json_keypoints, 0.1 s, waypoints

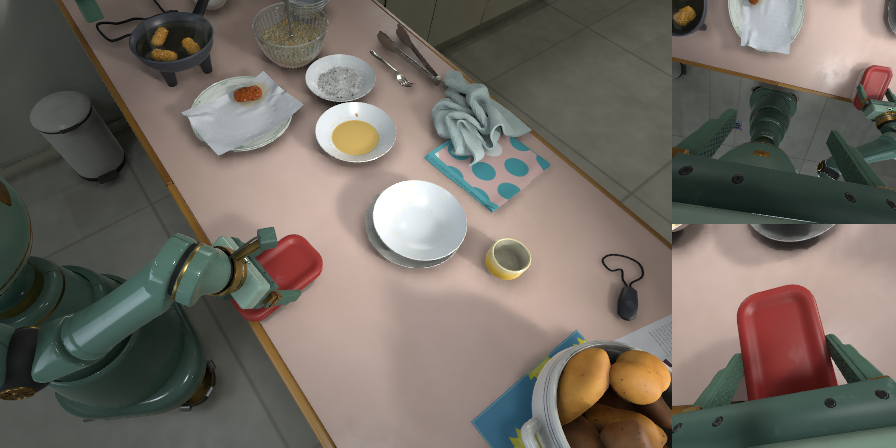R 456 -355 73, 53 4 -85, 9 -100 0, 97. L 411 -23 423, 0 0 -100, 0 -100 0, 110. Camera 385 -633 697, 30 41 -86, 82 -58 1
{"right": {"points": [392.9, -360.5, 175.3, 450.8, -297.0, 73.2, 461.5, -413.3, 73.8]}, "left": {"points": [411.2, -23.4, 543.3, 411.2, -88.4, 423.3, 411.0, 41.6, 423.3]}}

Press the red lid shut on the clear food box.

{"right": {"points": [391.9, -357.9, 174.6, 451.5, -301.4, 72.1, 461.2, -407.9, 74.8]}, "left": {"points": [411.4, -23.8, 543.2, 411.3, -88.9, 423.2, 411.2, 41.1, 423.2]}}
